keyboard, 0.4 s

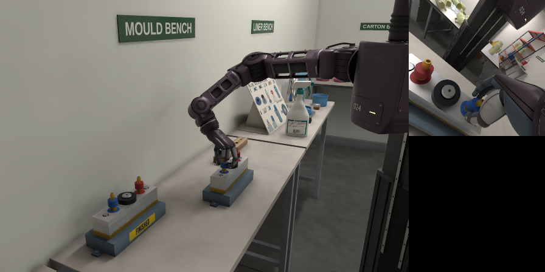R 70 437 1025, -1 100 -5, 84 -2 -54, 32, tips 12 17 104, 19 61 106, 5 62 105, -8 34 55, -18 33 50. Base. Camera 559, 0 32 95, 100 0 0

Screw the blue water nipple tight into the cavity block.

> a2 w1 q43
